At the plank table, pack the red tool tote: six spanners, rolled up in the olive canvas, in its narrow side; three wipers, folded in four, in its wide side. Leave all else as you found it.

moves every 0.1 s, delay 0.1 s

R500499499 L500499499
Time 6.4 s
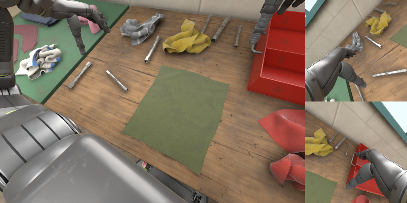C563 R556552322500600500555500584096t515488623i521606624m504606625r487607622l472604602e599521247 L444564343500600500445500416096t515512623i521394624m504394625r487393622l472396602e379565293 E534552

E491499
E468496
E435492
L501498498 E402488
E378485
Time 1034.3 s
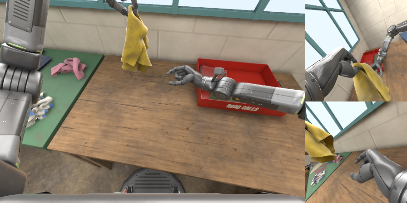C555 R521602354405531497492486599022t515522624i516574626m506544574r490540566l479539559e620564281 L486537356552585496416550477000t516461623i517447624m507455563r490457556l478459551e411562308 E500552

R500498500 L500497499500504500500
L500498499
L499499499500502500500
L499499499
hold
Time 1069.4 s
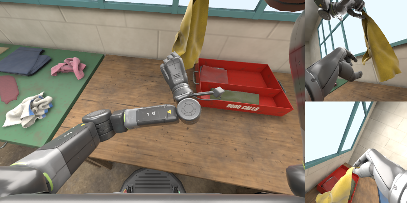C555 R537521374551580531584446504000t514538625i517553626m506543571r490540563l479539557e541502297 L523580354501542591536585461022t515479624i515427625m506457574r490460567l478461560e455602298 E500552

L503498514e500483512
L503498516e501481513
L504498515e502482512
L503497513t500496499i500505499m500500499r500500499l501500499e502484510
L503495510t500499500i500502500m500499500l501500500e502487507
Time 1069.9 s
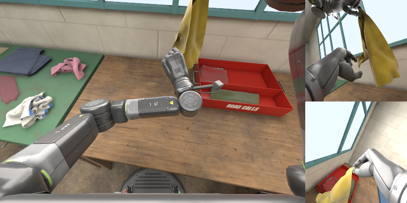C555 R537522374551580531584446504000t514538625i517553626m506543571r490540563l479539557e541502297 L524580361500541591536585461022t515479624i515427625m506457574r490460567l478461560e455593303 E500552

L501492504t500497500i500504500m500500499l500500499e502491504
L501491500t500491499i501508499m500500497r500500497l500500498e501495503
L500493498t500501500i499500500m500500501r500500501l500501500
L500495498t500495499i500506499m500500501r500499500l501500500
Lt499503501i499497501m500500502r500500502l500500501
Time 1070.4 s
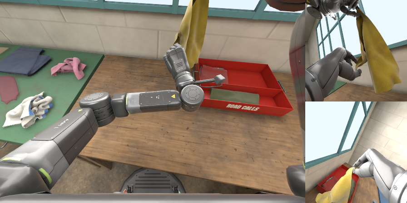C555 R537521374551580531584446504000t514538625i517553626m506543571r490540563l479539557e541502297 L525577364501542591536585461011t515472623i516434625m506457572r490460565l479461558e456589306 E500552

L499498499t500501501
Lt500501501i500500501
Lt500498500i500504500
Lt501491498i501510498m500500498r500500498l501500498
Lt500496500i500503500m499500500r500500499l501500500
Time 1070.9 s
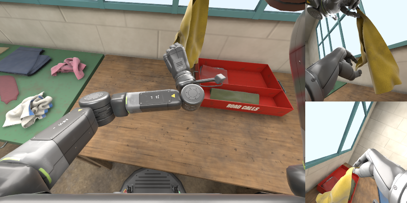C555 R537521374551580531584446504000t514538625i517553626m506543571r490540563l479539557e541502297 L525577364501542591536585461013t515473624i515434626m507457574r490460566l478461559e455589306 E500552

Lt501494499i501506498m499500500
Lt499502501i499498501m500500501r500500501
Lt500499500i500503500
Lt500493498i501508498m500500498r500500498l500500498
Lt500499500i500501500m500500501r500499500l500500501
Lt500494498i501505498m500500499r500500499l500500499
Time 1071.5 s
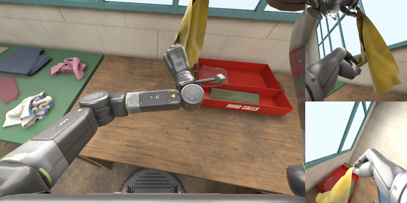C555 R537521374551580531584446504000t514538625i517553626m506543571r490540563l479539557e541502297 L525577364501542591536585461002t515466623i516442625m506457573r490460566l479461559e455589306 E500552

Lt499503502i499497502m500500501r500500501l500500501
Lt500501501i500499501
Lt501494498i501506498m500500499r500500499l500500499
Lt500499500i500501500m500500501r500500501l500500501
Lt501494499i501505499m500500499r500500499l500500499
Lt501489497i502510496m500500497r500500497l501499498
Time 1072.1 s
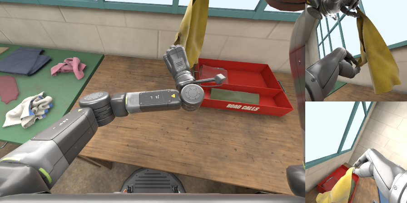C555 R537521374551580531584446504000t514538625i517553626m506543571r490540563l479539557e541502297 L525577364501542591536585461000t515463623i516445624m506457574r490460566l478461559e455589306 E500552

Lt502482493i503518492r500500497
Lm500500497r500500497l501499497
Lm500500497r500500497
Lm500500497l500500498
Lt500485494m500500497r500500497l500500498
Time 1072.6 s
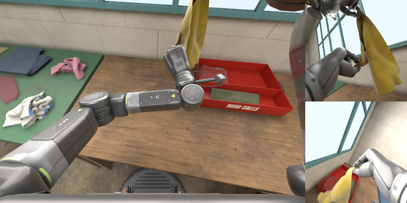C555 R537521374551580531584446504000t514538625i517553626m506543571r490540563l479539557e541502297 L525577364501542591536585461000t517459622i523449624m506457569r490460561l479460555e455589306 E500552

Lm500500497l500500498
Lm500500497r500499497l500499498
Ll500499498
Lm500499498
Lr499499499l500499499
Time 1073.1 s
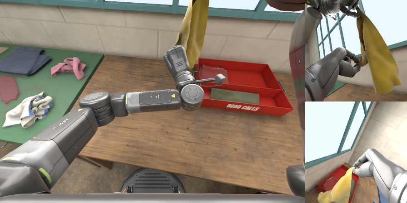C555 R537521374551580531584446504000t514538625i517553626m506543571r490540563l479539557e541502297 L525577364501542591536585461000t517459623i523449624m506457564r490459557l478459552e455589306 E500552

Lm500499499
Lm500499499r500499499
Lr500498499
hold
R500499498500499500500 L499498499
R500500498500498500500 L497498499499500500500e496495503
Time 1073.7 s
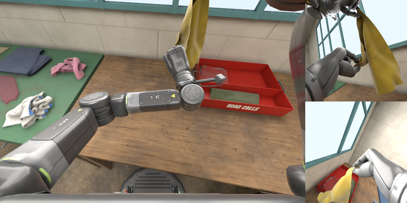C555 R537521374551580531584446504000t514538625i517553626m506543571r490540563l479539557e541502297 L525577364501542591536585461000t517459623i523449624m506455563r490457556l478458551e455589306 E500552

R500502499499497500500 L493498499498501499500e491494504
R499503499499495501500e511499502 L489497500497502499500
R498505498499493501500 L485497501496502498500
R499506498499491502500e521499502 L482496501495503498500
R499507499498489502500 L479496501494503498500
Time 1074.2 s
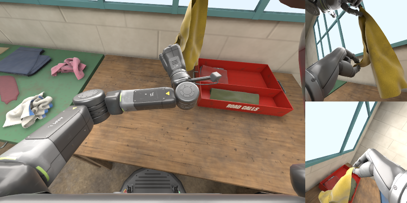C555 R537523374548581534584447511000t514538625i517553626m506543571r490540563l479539557e546500297 L521576365503545589536582457000t517459622i523449624m506455563r490457556l478458551e450588307 E500552

R499508499498488502500 L476496502493504498500
R498509499498487502500 L474495503492504497500e471498499
R497510498498487503500 L474495502492504497500e470496499
R497510499498487503500 L474494502492504498500
R498509499497487503500 L475495503492504498500
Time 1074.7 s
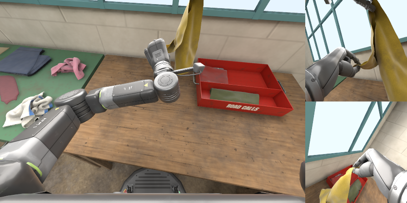C555 R536529375536584540581450531000t514538625i517553626m506543571r490540563l479539557e558498296 L509575366512556582536574444000t517458622i523449624m506455563r490457556l478458551e436587307 E500552

R498509499497487502500 L477493504492504499500
R497509499497486502500 L477493504492505499500t501485494
R497510500497486502500 L478492504492505499500e474491497
R497509500497487503500 L479492504492505499500
R496510500497487503500 L479490505492505500500
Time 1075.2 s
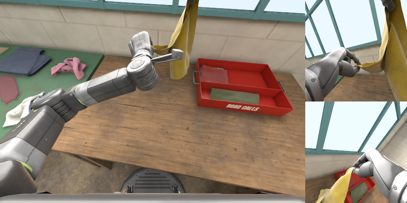C555 R534534375523588543573456552000t514538625i517553626m506543571r490540563l479539557e569498295 L497573368519567571532564431000t516458622i523449624m506455563r490457556l478458551e423585305 E500552

R496510500497487502500 L479491505492505500500
R496510500497486502500 L480491505492505500500
R496510500497486502500e521512502 L480491505492505500500
R497509500497487502500 L480491505492505500500
R497509500497487502500 L481491505492505500500e482486496
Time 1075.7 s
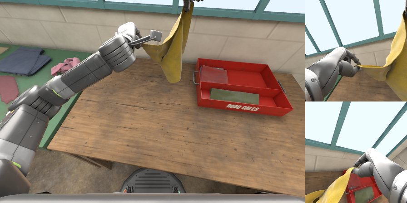C555 R531540376509591542560462571000t514538625i517553626m506543571r490540563l479539557e579502295 L487569371525577559526553419000t516458622i523449624m506455563r490457556l478458551e412580304 E500552

R496508500497486502500 L482489505492505501500
R496508500496486502500 L483489505492505501500
R496508500496487501500 L484489505492505502500
R496508500496487501500 L485489505493505502500
R495508500496487501500 L485488505493505502500
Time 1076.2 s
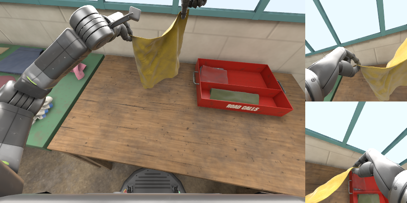C555 R528545376497593536542468585000t514538625i517553626m506543571r490540563l479539557e587506294 L478565374529585544517541410000t516458622i523449624m506455563r490457556l478458551e404573302 E500552

R496507501496487501500 L486488505492505502500
R496507501496486500500 L486487505492505503500
R496507501495487501500 L486488504492505503500
R496507500495488501500 L487489504493505502500
R496507500496489501500 L489489504494505502500
